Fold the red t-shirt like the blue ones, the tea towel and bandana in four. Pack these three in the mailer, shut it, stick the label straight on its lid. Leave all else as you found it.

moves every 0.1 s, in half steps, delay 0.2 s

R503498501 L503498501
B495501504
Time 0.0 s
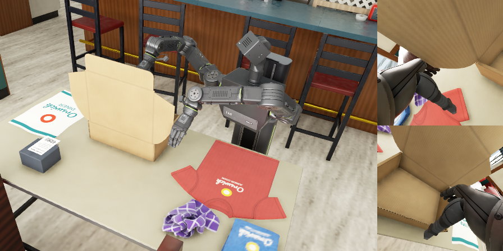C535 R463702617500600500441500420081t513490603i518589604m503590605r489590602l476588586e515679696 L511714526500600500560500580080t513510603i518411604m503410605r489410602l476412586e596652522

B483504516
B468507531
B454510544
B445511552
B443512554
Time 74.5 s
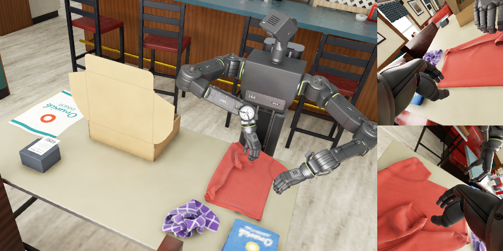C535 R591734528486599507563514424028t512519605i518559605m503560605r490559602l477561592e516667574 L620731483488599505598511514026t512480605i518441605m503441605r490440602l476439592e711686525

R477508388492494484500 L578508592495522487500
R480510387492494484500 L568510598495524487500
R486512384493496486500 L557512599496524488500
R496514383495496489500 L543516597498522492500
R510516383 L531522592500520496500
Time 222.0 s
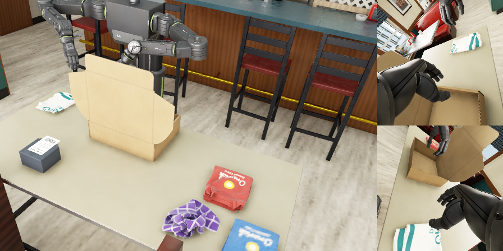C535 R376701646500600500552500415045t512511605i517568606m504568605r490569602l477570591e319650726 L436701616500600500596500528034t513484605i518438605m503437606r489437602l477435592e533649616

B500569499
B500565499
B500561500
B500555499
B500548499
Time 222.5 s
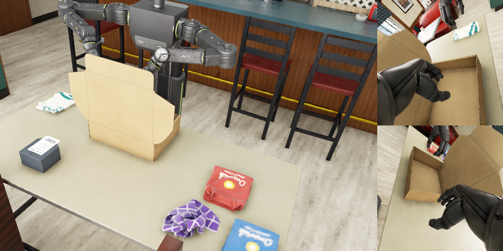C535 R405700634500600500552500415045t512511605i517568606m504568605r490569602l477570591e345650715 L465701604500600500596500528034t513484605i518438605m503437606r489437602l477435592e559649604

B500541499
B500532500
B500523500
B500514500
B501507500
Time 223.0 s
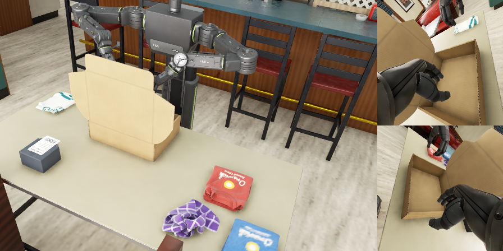C535 R425700626500600500552500414045t512511605i517568606m504568605r490569602l477570591e367650706 L485701596500600500596500528034t513484605i518438605m503437606r489437602l477435592e581649595

B502506500
B504512500
B507521500
B510529500
B513537500
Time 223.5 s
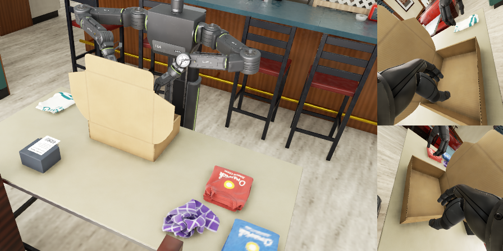C535 R428701624501600500552500414045t512511605i517568606m504568605r490569602l477570591e372650703 L488700593501600500596500528034t513484605i518438605m503437606r489437602l477435592e586649592

B515545499
B517551499
B519556499
B521561500
B523565499
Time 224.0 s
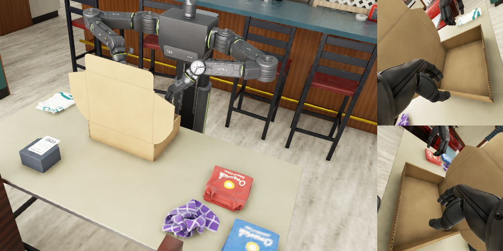C535 R448701606500600500552500414045t512511605i517568606m504568605r490569602l477570591e392650685 L508701576500600500596500527034t513484605i518438605m503437606r489437602l477435592e606649574

B523568499
B524570499
B524572500
B525571499
B524570499
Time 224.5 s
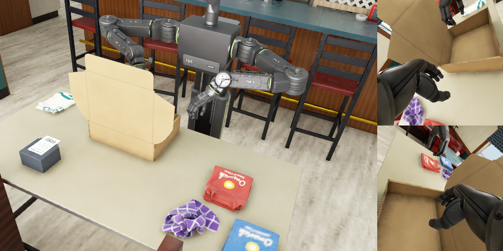C535 R472701584500600500551500414045t512511605i517568606m504568605r490569602l477570591e414650666 L533701553500600500596500527034t513484605i518438605m503437606r489437602l477435592e627649554

B523568499
B522565500
B521561500
B519556500
B517550499
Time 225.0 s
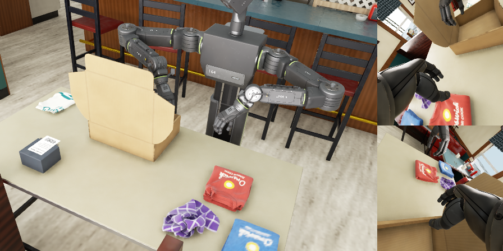C535 R502700557500600500551500414045t512511605i517568606m504568605r490569602l477570591e446650637 L562701526500600500596500527034t513484605i518438605m503437606r489437602l477435592e659649525

B515543499
B512536499
B509528500
B507520500
B504512500
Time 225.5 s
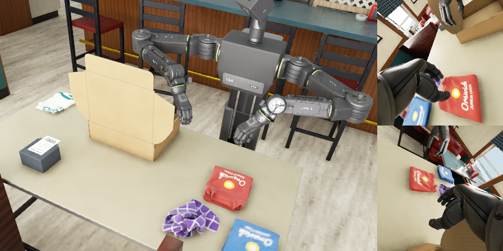C535 R517701543500600500551500414045t512511605i517568606m504568605r490569602l477570591e460650625 L578701512500600500596500527034t513484605i518438605m503437606r489437602l477435592e673649511

hold
hold
hold
hold
hold
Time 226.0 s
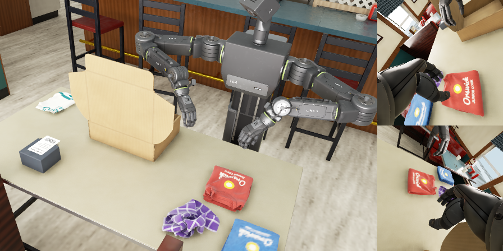C535 R520701540500600500551500414045t512511605i517568606m504568605r490569602l477570591e465650621 L581701510500600500596500527034t513484605i518438605m503437606r489437602l477435592e678649507

hold
hold
hold
hold
R502498504 L496500493
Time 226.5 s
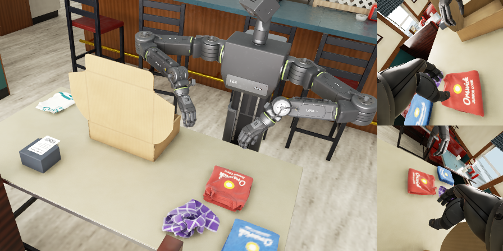C535 R520701540500600500551500414045t512511605i517568606m504568605r490569602l477570591e465650621 L581701510500600500596500527034t513484605i518438605m503437606r489437602l477435592e678649508

R505498504 L493500481500502500500
R507500505 L484502459500504500500
R509500509500498500500 L475504437500508500500
R511500512 L465506414500508500500
R512498514 L458508400500510500500
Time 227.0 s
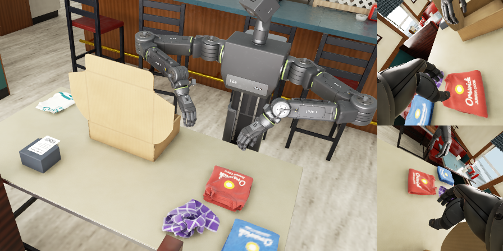C535 R521701541500600500551500414045t512511605i517568606m504568605r490569602l477570591e465650621 L579701506500600500597500525034t513484605i518438605m503437606r489437602l477435592e676649507

R512498514500498500500 L456510392498510501500
R512498514500496500500 L454510389499510503500e437504474
R512498514 L452512388497510504500e431510475
R514500513500494500500 L452514388497512504500e425514475
R512500514 L450516389497512504500e416520476
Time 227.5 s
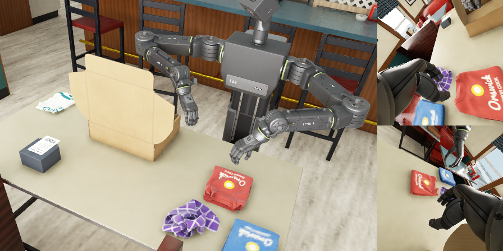C535 R523700543500600500553500415045t513511605i517568606m504568605r490569602l477570591e465650621 L570703486501600501598499519034t513484605i518438605m503437606r489437602l477435592e667650502

R511500512500494500500 L449518391497512504500
R511498512 L451516399497510504500
R510498511500494500500 L456514410497508504500
L467512431497506504500
R505500506 L478508453
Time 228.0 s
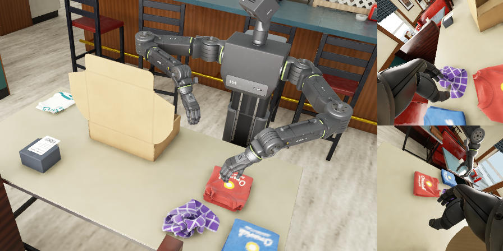C535 R525700545500600500556500417045t513511605i517568606m504568605r490569602l477570591e465650622 L560706464499600501599501511034t513484605i518438605m503437606r489437602l477435592e651654498

R505498504 L490504476
hold
hold
hold
hold
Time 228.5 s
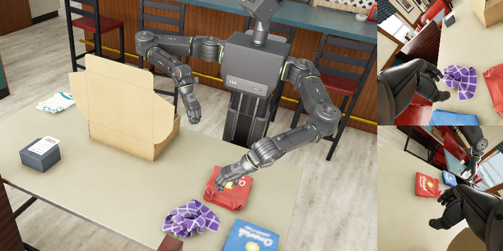C535 R526700546500600500557500418045t513511605i517568606m504568605r490569602l477570591e465650623 L556708456498600500600502508034t513484605i518438605m503437606r489437602l477435592e642657497

hold
hold
R503500501 L503498501
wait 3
R503500501
R503508501 L501506502
R503520501e501518497 L501520502e496520500
R501538502e499536498 L503540501e493538499
R501556502e499552498 L504558503e496554500
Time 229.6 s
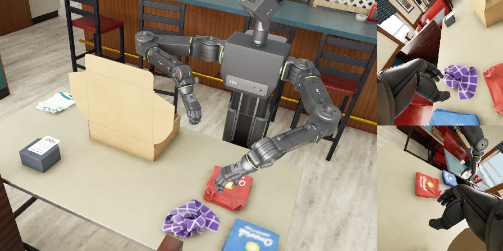C535 R526701546500600500557500418045t513511605i517568606m504568605r490569602l477570591e465651622 L556708455498600500600502509034t513484605i518438605m503437606r489437602l477435592e642657497

R501564502e499558498 L503564501e494560501
R503560501e501554497 L501558502e496556500
R503554501e499552498 L501552502e496554500
R503550501e499552498 L502550504e497552499
R504552503e499554498 L502552504e496556500
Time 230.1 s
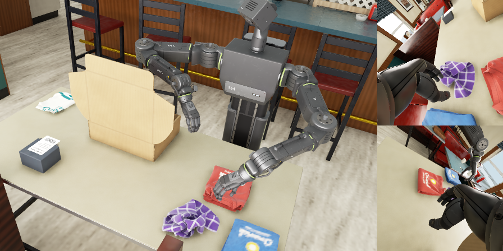C535 R526712546500600500557500418045t513511605i517568606m504568605r490569602l477570591e465659622 L556720455498600500600502509034t513484605i518438605m503437606r489437602l477435592e641666497

R502548504e499550498 L504548503e496552500
R501544502e499546498 L503546501e496548500
R501544502e499546498 L503544501e496548500
R503544501e499546498 L501544502e496546500
R503538501e499542498 L501536502e497542499
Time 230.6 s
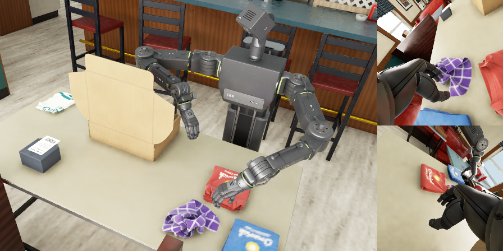C535 R526722546500600500557500418045t513511605i517568606m504568605r490569602l477570591e465669622 L556730455498600500600502509034t513484605i518438605m503437606r489437602l477435592e641676497

R503524501e499536498 L501524502e497534499
hold
hold
hold
hold
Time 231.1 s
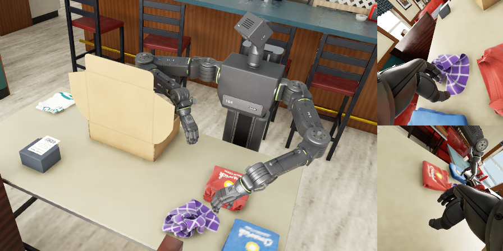C535 R526728546500600500557500418045t513511605i517568606m504568605r490569602l477570591e465677622 L556735455498600500600502509034t513484605i518438605m503437606r489437602l477435592e641684497

hold
L500504500t500499500m500501500r500502500l500502500
L499508498t500494499i500502500m500502499
L495516494t500498500m500502500
L490522489500502500500t500495499i500502500m500502499
L487530484t500501500m500501500
L486536480
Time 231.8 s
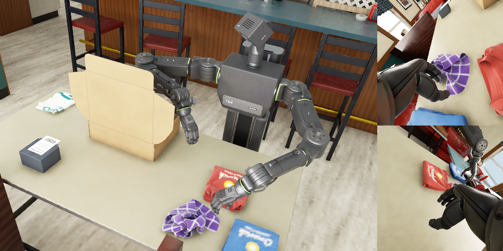C535 R526728546500600500557500418045t513511605i517568606m504568605r490569602l477570591e465677622 L556737455498600500600502509029t513481604i518439605m503439605r489439602l477437592e641685497

L486536480
L486534482
L489526488
L492518493
hold
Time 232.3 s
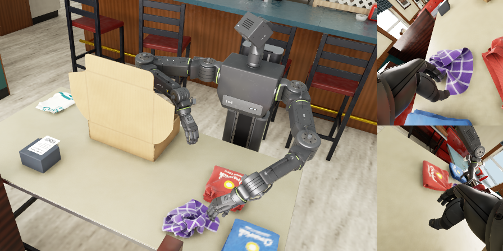C535 R526728546500600500557500418045t513511605i517568606m504568605r490569602l477570591e465677622 L553743451498600500600502508029t513481604i518440605m503440605r489439602l477437592e633689498

L499502498
hold
hold
hold
L502504504
